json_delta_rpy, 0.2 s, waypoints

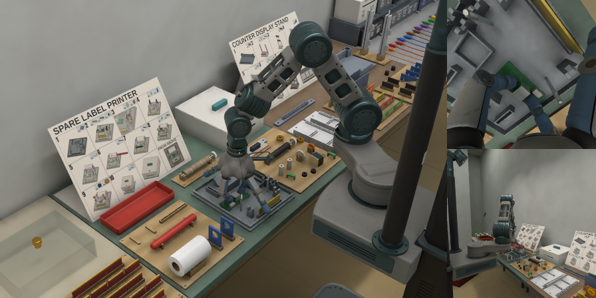R 428 163 29, 0 0 -100, 6 100 0, 28, tips 0 -24 157, 123 0 139, 0 23 157, -122 0 140. Base. Camera -374 1217 1130, 51 -64 -58, -77 -64 2

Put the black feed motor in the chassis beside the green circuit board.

{"arm": {"position": {"x": -1.3, "y": -4.4, "z": 21.7}, "rotation": {"roll": 0.0, "pitch": 0.0, "yaw": -1.7}, "grip": 0.19, "thumb": {"thumb_x": 0.0, "thumb_y": -0.6, "thumb_z": 0.0}, "index": {"index_x": 1.3, "index_y": 0.0, "index_z": -0.6}, "middle": {"middle_x": 0.0, "middle_y": 1.4, "middle_z": 1.0}, "ring": {"ring_x": -2.0, "ring_y": 0.0, "ring_z": -1.8}}, "base": {"forward": 0.2, "left": 0.0, "turn_left": 0.0}}
